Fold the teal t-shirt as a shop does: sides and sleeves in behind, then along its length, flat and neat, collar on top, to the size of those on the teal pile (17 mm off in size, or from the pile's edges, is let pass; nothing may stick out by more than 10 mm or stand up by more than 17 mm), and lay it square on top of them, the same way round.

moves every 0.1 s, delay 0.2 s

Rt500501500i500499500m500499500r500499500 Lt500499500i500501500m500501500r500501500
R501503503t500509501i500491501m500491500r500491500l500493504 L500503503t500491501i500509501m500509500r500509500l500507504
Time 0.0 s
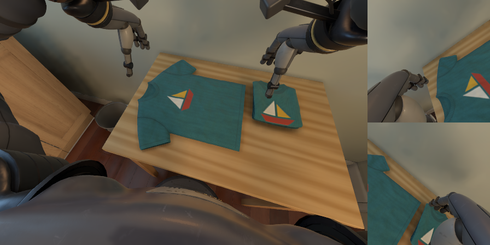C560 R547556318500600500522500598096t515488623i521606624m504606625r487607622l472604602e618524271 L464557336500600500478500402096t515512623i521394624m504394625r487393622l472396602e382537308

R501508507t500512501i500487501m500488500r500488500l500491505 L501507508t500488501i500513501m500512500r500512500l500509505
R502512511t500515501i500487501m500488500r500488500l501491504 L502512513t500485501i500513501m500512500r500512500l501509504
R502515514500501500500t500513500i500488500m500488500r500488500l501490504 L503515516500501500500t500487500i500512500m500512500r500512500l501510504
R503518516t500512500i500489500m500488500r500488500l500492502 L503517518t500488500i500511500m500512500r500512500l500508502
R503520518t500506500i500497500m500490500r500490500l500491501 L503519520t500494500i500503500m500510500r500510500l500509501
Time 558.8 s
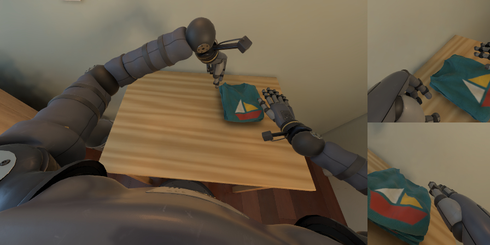C560 R581623332501589545502455589030t556604574i527644597m504654602r483645597l460623585e629573227 L529592349517597481454491412017t515475625i515431626m506456574r490460566l479461560e434572329

R477503514 L493491491500506502500
R476502515 L494492493500505501500
R475502515 L496494494499504501500
R475503516e485518524 L497497496
R475503517e485516524 L499499498
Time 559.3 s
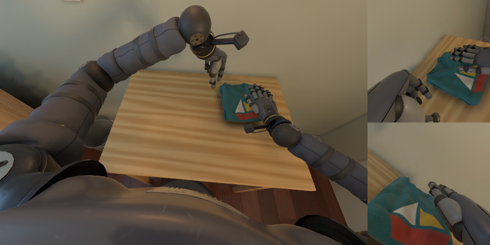C560 R569624340501589545502455589030t556604574i527644597m504654602r483645597l460623585e623585237 L525586344512597479444489418017t515475625i515431626m506456574r490460566l479461560e431570330

R477503516
R479503514
R483504511 L500500500
R487505508
R491507505
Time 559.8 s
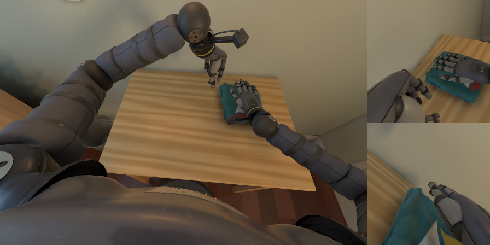C560 R556626348501589545502455589030t556604574i527644597m504654602r483645597l460623585e615594249 L524585343511597478442488419017t515475625i515431626m506456574r490460566l479461560e431569330

R494509503
R495512502
R496513501
R498513501
R498513501
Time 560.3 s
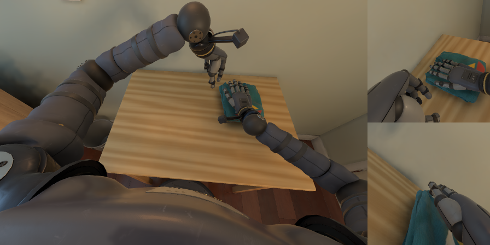C560 R552630351501589545502455589030t556604574i527644597m504654602r483645597l460623585e610598252 L524585343511597478443488419017t515475625i515431626m506456574r490460566l479461560e431569330

R499511501
R500509501
R501508501e500500501
R500507501
R500504501
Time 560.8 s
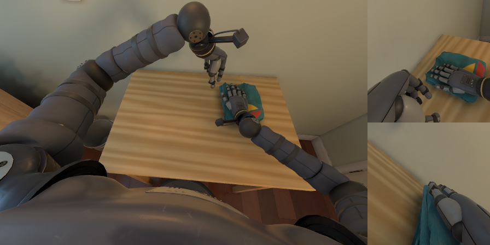C560 R551636352501589545502455589030t556604574i527644597m504654602r483645597l460623585e608601251 L524585343511597478443488419017t515475625i515431626m506456574r490460566l479461560e431569330

R500502502
R500501503
R500501503
R499501503
R499500503
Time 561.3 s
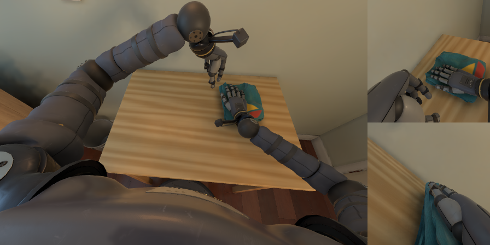C560 R551639353501589545502455589030t556604574i527644597m504654602r483645597l460623585e608601252 L524585343511597478443488419017t515475625i515431626m506456574r490460566l479461560e431569330

R499500503
R500500503
R500500502
R500500502
R500501502
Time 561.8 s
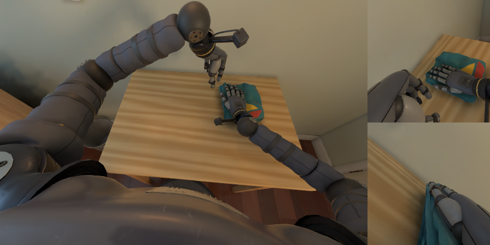C560 R551639354501589545502455589030t556604574i527644597m504654602r483645597l460623585e607601253 L524585343511597478443488419017t515475625i515431626m506456574r490460566l479461560e431569330

hold
R500500501
R499500502
hold
hold
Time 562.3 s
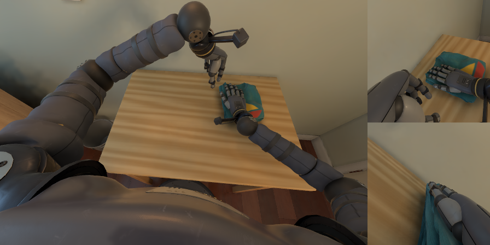C560 R551640355501589545502455589030t556604574i527644597m504654602r483645597l460623585e606601253 L524585343511597478443488419017t515475625i515431626m506456574r490460566l479461560e431569330

R500500500
hold
hold
R500501500
R500502500
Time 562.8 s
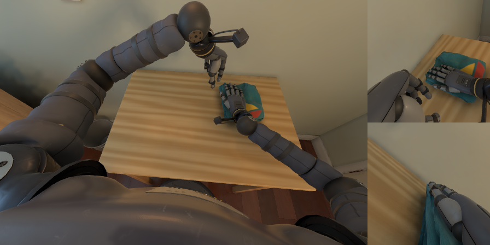C560 R550640356501589545502455589030t556604574i527644597m504654602r483645597l460623585e606601254 L524585343511597478443488419017t515475625i515431626m506456574r490460566l479461560e431569330

R500503500
R500503500
R500503500t500500501
R500503500
R500502501
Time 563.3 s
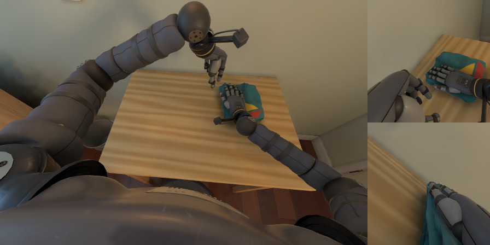C560 R550641356501589545502455589030t556604574i527644597m504654602r483645597l460623585e606602253 L524585343511597478443488419017t515475625i515431626m506456574r490460566l479461560e431569330

hold
R500500502
R500501503
R500501503i500499500
R500500503t499501500
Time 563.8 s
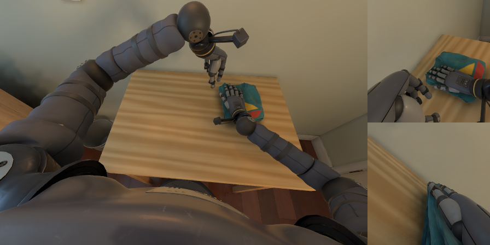C560 R550641356501589545502455589030t556604575i527644597m504654602r483645597l460623585e605602254 L524585343511597478443488419017t515475625i515431626m506456574r490460566l479461560e431569330

R500500503
R500500503t501500499
Rt498501500i500501500
Rt499500500
hold
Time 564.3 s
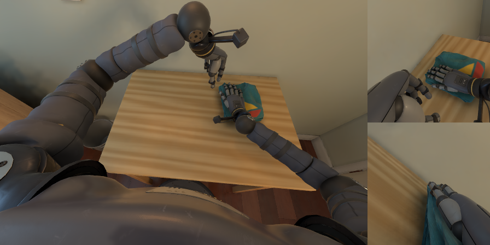C560 R550641358501589545502455589029t556604574i527643597m504654602r483645597l460623585e605602255 L524585343511597478443488419017t515475625i515431626m506456574r490460566l479461560e431569330

hold
Rt501500500
hold
Rt501500500
Rt501500500
Rt502499500
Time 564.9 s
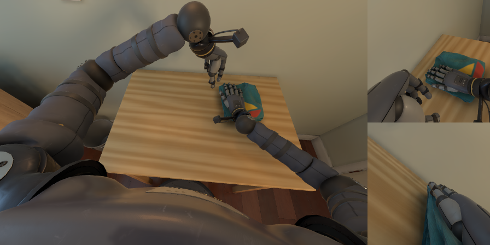C560 R550641358501589545502455589030t556604574i527644597m504654602r483645597l460623585e605602255 L524585343511597478443488419017t515475625i515431626m506456574r490460566l479461560e431569330

Rt500500499
hold
Rt499500500
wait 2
R500500501
R500500502
R500500502
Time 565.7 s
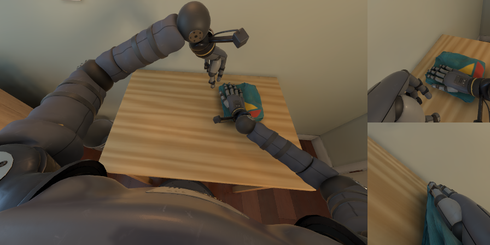C560 R550641358501589545502455589030t556604574i527644597m504654602r483645597l460623585e605602255 L524585343511597478443488419017t515475625i515431626m506456574r490460566l479461560e431569330

R500501502
R500501502
R500499501
R500497501
R500495500
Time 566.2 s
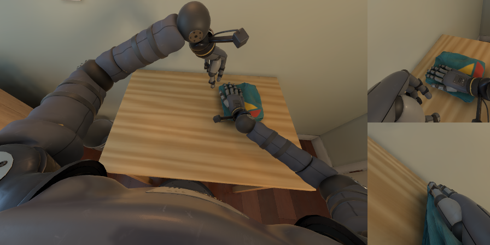C560 R551642359501589545502455589030t556604574i527644597m504654602r483645597l460623585e604602255 L524585343511597478443488419017t515475625i515431626m506456574r490460566l479461560e431569330

R500494500
R500493500
R501493500
R501493500
R501493500
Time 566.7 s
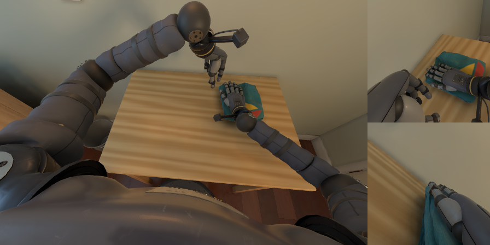C560 R550639359501589545502455589030t556604574i527644597m504654602r483645597l460623585e605601256 L524585343511597478443488419017t515475625i515431626m506456574r490460566l479461560e431569330

R501492500
R501492500
R503492499
R505491499
R508489498e509490499
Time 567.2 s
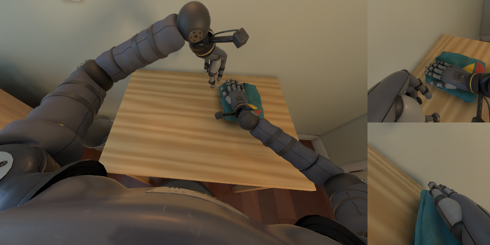C560 R551635359501589545502455589030t556604574i527644597m504654602r483645597l460623585e606600256 L524585343511597478443488419017t515475625i515431626m506456574r490460566l479461560e431569330

R512489497
R514490496
R515492496
R515494496
R514497496
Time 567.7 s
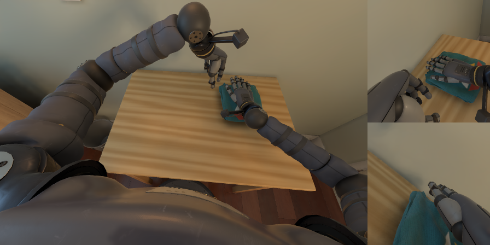C560 R556630357501589545502455589030t556604574i527644597m504654602r483645597l460623585e611596254 L524585343511597478443488419017t515475625i515431626m506456574r490460566l479461560e431569330

R513500495
R514503495
R513505496
R511505497
R509505498
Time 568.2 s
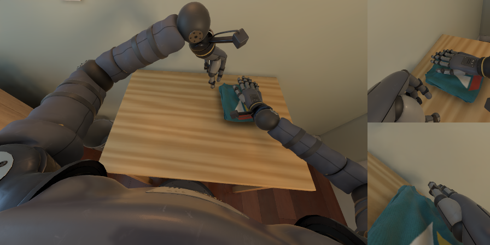C560 R564629355501589545502455589030t556604574i527644597m504654602r483645597l460623585e616592250 L524585343511597478443488419017t515475625i515431626m506456574r490460566l479461560e431569330

R507506499
R504508499
R503509500
R503509500
R502509500
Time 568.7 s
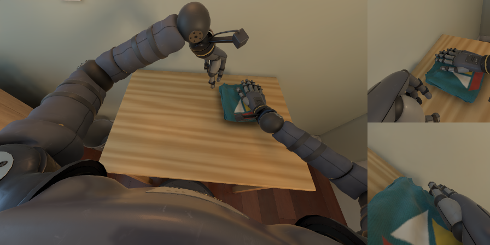C560 R568632354501589545502455589030t556604574i527644597m504654602r483645597l460623585e617592247 L524585343511597478443488419017t515475625i515431626m506456574r490460566l479461560e431569330

R501508499e500501500
R501508500
R502506500
R501506500
R501505500
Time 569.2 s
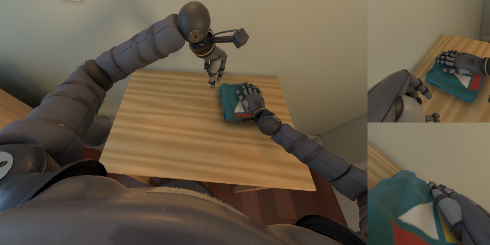C560 R569637354501589545502455589030t556604574i527644597m504654602r483645597l460623585e617593246 L524585343511597478443488419017t515475625i515431626m506456574r490460566l479461560e431569330

R500504500
R501504500
R501504500
R501504500
R500504500
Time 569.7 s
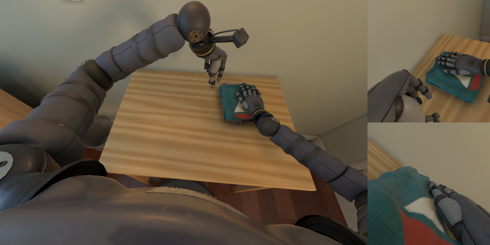C560 R570639354501589545502455589030t556604574i527644597m504654602r483645597l460623585e616594246 L524585343511597478443488419017t515475625i515431626m506456574r490460566l479461560e431569330

R500503500
R500503500
R501503500
hold
Rt499500501r499500500
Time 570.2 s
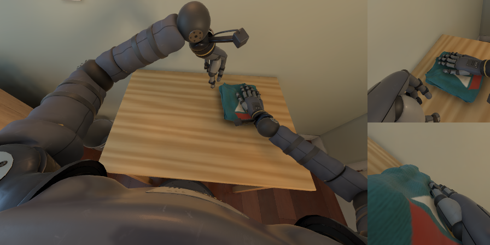C560 R570641354501589545502455589030t556604574i527644597m504654602r483645597l460623585e615594246 L524585343511597478443488419017t515475625i515431626m506456574r490460566l479461560e431569330

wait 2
Rr500500501
hold
Rr500499501
Rt499500500
Rt498501500
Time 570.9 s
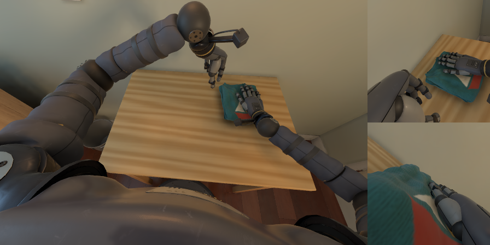C560 R570641354501589545502455589030t555604575i527644597m504654602r482646597l460623585e615595246 L524585343511597478443488419017t515475625i515431626m506456574r490460566l479461560e431569330

hold
Rt498501500
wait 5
Rr500499501
hold
hold
hold
Rt500500499
hold
Rr501500500
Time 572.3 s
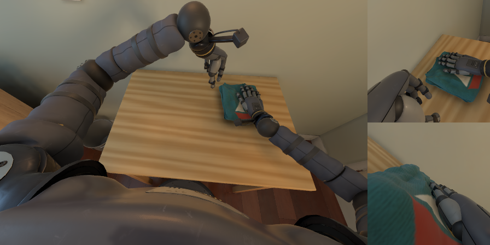C560 R570641354501589545502455589029t553605574i527644597m504654602r482645598l460623585e615595246 L524585343511597478443488419017t515475625i515431626m506456574r490460566l479461560e431569330

hold
Rt499500501
Rt498500501
hold
Rr499500500
hold
Rt499500500
hold
hold
Rt501500500
hold
Rr500499501
Rt499500501
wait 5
Rt500500499
hold
R500500499
R500495499
R500490500r500501500
R501486500
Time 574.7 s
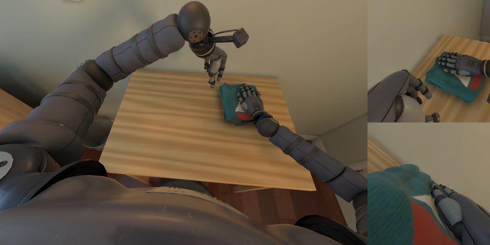C560 R570641354501589545502455589029t551605574i527644597m504654602r482644598l460623585e615594245 L524585343511597478443488419017t515475625i515431626m506456574r490460566l479461560e431569330

R501483500t503500501
R502482499t504499501r500500499
R504483497r500499500
R507483493
R510483488t501500500
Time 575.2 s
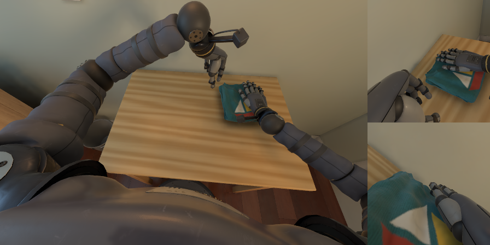C560 R571633354501589545502455589029t554604574i527644597m504654602r482645598l460623585e618591246 L524585343511597478443488419017t515475625i515431626m506456574r490460566l479461560e431569330

R514483484e515479485
R517485481
R518487480
R517490480t501500500
R517491482
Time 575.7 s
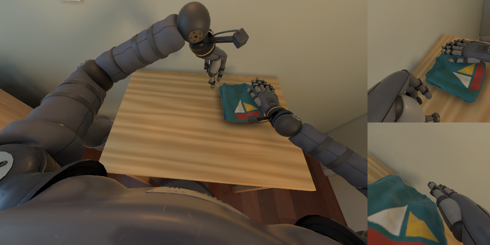C560 R577625347501589546502454589030t556604575i527644597m504654602r482644597l460623585e624582239 L524585343511597478443488419017t515475625i515431626m506456574r490460566l479461560e431569330

R517493482t499500500
R517493482t497501500
R517494482
R517495482t499501500
R516496483t501500500
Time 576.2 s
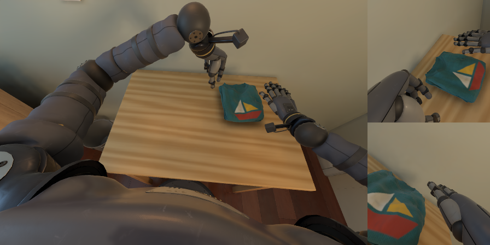C560 R586620337501589545502455589030t556604575i527644597m504654602r482644597l460623585e630572228 L524585343511597478443488419017t515475625i515431626m506456574r490460566l479461560e431569330

R515497484
R514498485t501500500
R514498486t502499500
R513498487t499500500
R511499489
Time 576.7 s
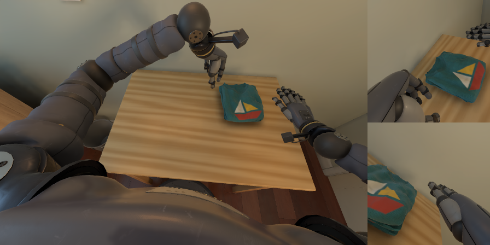C560 R595618328501589545502455589030t556604575i527644597m504654602r482644597l460623585e632560219 L524585343511597478443488419017t515475625i515431626m506456574r490460566l479461560e431569330

R508500492t499500500
R505500495
hold
R500500500
hold
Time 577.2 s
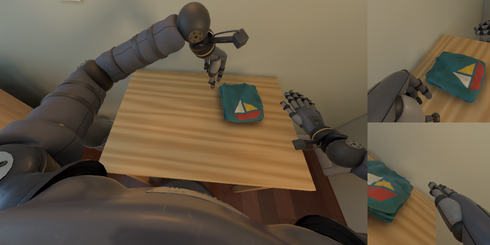C560 R600618323501589545502455589030t555604574i527644597m504654602r482644597l460623585e633552214 L524585343511597478443488419017t515475625i515431626m506456574r490460566l479461560e431569330

R500500501500499500500
R501501503501497500500
R503502505501495500500
R504502507501493500500
R505502508501491501500
R506503509502490501500
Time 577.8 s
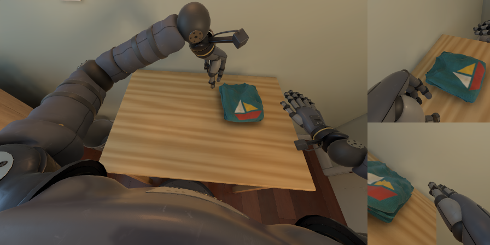C560 R600618324499589546498454589030t555604574i527644597m504654602r482644597l460623585e633553215 L524585343511597478443488419017t515475625i515431626m506456574r490460566l479461560e431569330

R507503510502489501500
R507503511501488501500
R507503512502488501500
R508504512502487501500
R508505512502486501500e496525509
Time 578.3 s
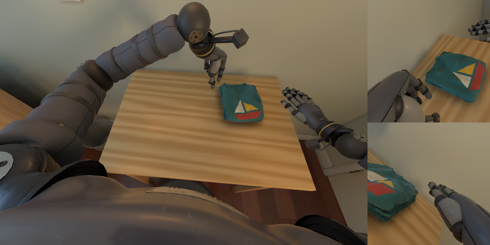C560 R603620329488588547482452586030t555604574i527644597m504654602r482644597l460623585e633556216 L524585343511597478443488419017t515475625i515431626m506456574r490460566l479461560e431569330

R508504513502486501500e495527512
R508506512502486501500e495524516
R509503514502485501500
R508504514502485501500
R508505513502486501500
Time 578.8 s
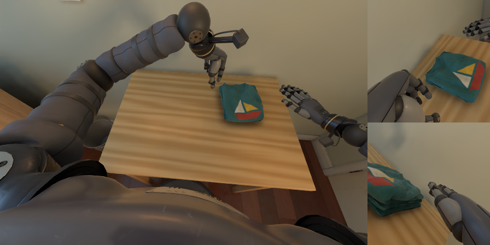C560 R607622336475585546462448576030t555604574i527644597m504654602r482644597l460623585e631568222 L524585343511597478443488419017t515475625i515431626m506456574r490460566l479461560e431569330

R508504513502487501500
R507503512502487501500
R506504512502487501500
R506504511501488501500
R506503511501489501500
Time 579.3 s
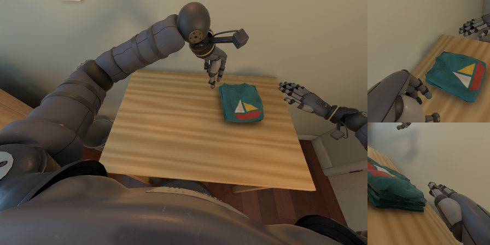C560 R611624343462583541444444562030t555604574i527644597m504654602r482644597l460623585e627579237 L524585343511597478443488419017t515475625i515431626m506456574r490460566l479461560e431569330

R506503509501490501500
R505503508501492500500
R504502507501493500500
R503501505500494500500
R501501503500497500500
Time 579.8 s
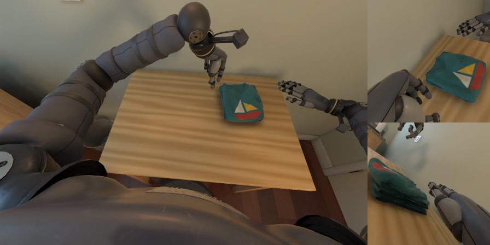C560 R614626347453581535435442549030t555604574i527644597m504654602r482644597l460623585e620581256 L524585343511597478443488419017t515475625i515431626m506456574r490460566l479461560e431569330

hold
hold
R496499498
R490499495499499499500
R487499493499499498500
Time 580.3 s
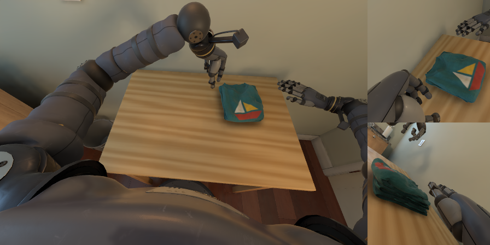C560 R614626349451581532432441544030t555604574i527644597m504654602r482644597l460623585e617581263 L524585343511597478443488419017t515475625i515431626m506456574r490460566l479461560e431569330

R485499493499500498500
R484499492499500499500
R483500492499499499500
R483500492499499498500
R482499492498499497500
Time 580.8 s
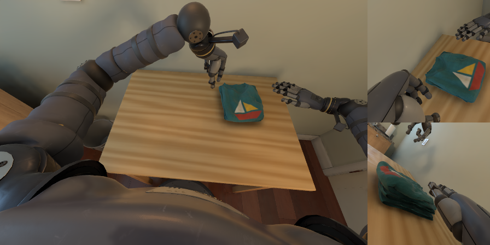C560 R609626347453583531430444545030t555604574i527644597m504654602r482644597l460623585e621581254 L524585343511597478443488419017t515475625i515431626m506456574r490460566l479461560e431569330

R482499492498499497500
R482499493499499498500
R483500493499499498500
R483501494498499498500
R483502494498500498500
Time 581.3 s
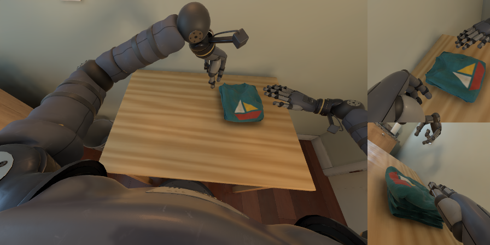C560 R598626342456586527427449545030t555604574i527644597m504654602r482644597l460623585e624580246 L524585343511597478443488419017t515475625i515431626m506456574r490460566l479461560e431569330

R483504494499500498500
R485506495499500498500
R488507496499500498500
R493508498
R498509499500500499500
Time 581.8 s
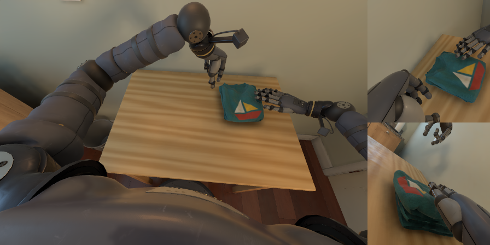C560 R590628339460588525425453546030t555604574i527644597m504654602r482644597l460623585e625579243 L524585343511597478443488419017t515475625i515431626m506456574r490460566l479461560e431569330

R500511500
R501512500
R500512500
R500512500
R500510500
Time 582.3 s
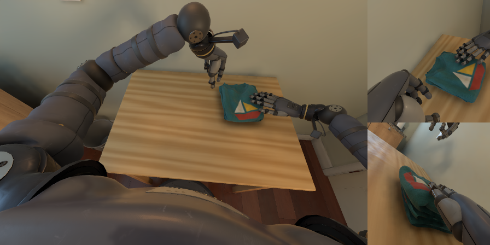C560 R588633338461589524424455546030t555604574i527644597m504654602r482644597l460623585e624581243 L524585343511597478443488419017t515475625i515431626m506456574r490460566l479461560e431569330

R501508500
R501507500
R500507500
R500506500
R501505500
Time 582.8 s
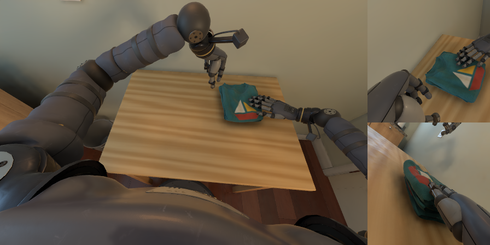C560 R588639338461589524424454546030t555604574i527644597m504654602r482644597l460623585e623584244 L524585343511597478443488419017t515475625i515431626m506456574r490460566l479461560e431569330

R501504500
R500504500i500500499
R500504500
Ri500499500
hold
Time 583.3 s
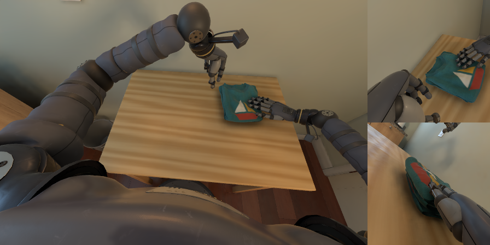C560 R589641338461589524424454546030t555604574i527644596m504654602r482645597l460623585e622585244 L524585343511597478443488419017t515475625i515431626m506456574r490460566l479461560e431569330

R500501500i500499502
hold
hold
Ri500498502
hold
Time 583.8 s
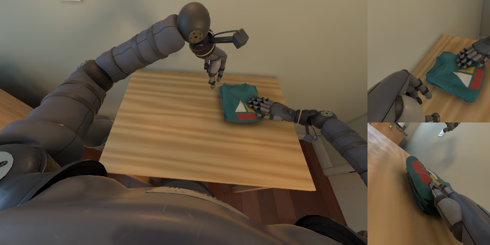C560 R589642338461589524424454546030t555604574i527644596m504654602r482645597l460623585e622585244 L524585343511597478443488419017t515475625i515431626m506456574r490460566l479461560e431569330

Rm500499500
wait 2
Rt499500500
Rt498501500
Ri501500500
Rt498501500
Rt498501500
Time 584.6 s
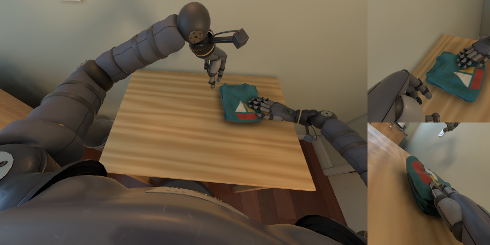C560 R589642338461589524424454546029t555604574i527643597m504653601r482645597l460623585e622585244 L524585343511597478443488419017t515475625i515431626m506456574r490460566l479461560e431569330

hold
Rt498500500
R500501500t499500500
R500502500
R500503500
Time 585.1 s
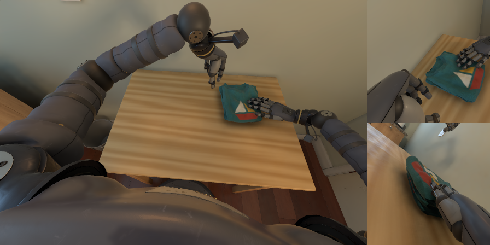C560 R589642338461589524424454546028t552605574i527643597m504653601r482645597l460623585e622585244 L524585343511597478443488419017t515475625i515431626m506456574r490460566l479461560e431569330

R500503500i500500501m500500501
R500503500
Rm500500501
Rr500500501
R500501500t499500501i500499501
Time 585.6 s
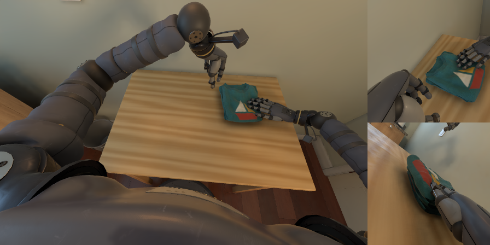C560 R589643338461589524424454546029t553605574i527644596m504654601r482645597l460623585e622586245 L524585343511597478443488419017t515475625i515431626m506456574r490460566l479461560e431569330

Ri500499500m500499501
Rt499499501
Ri500499499m500499501
Ri500499499
Rt499500501i500499498
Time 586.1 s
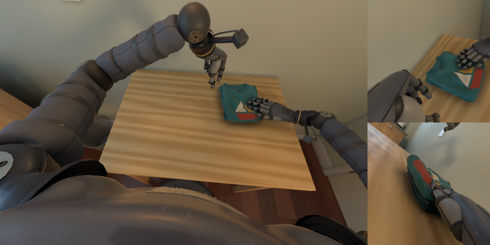C560 R589643338461589524424454546028t552605574i527642599m504654602r482645597l460623585e622586245 L524585343511597478443488419017t515475625i515431626m506456574r490460566l479461560e431569330

Rt497501501
Rt498501500i501503494
Rt500499500i501503495
Rt501499500
Rt500500501i500502498r500499500
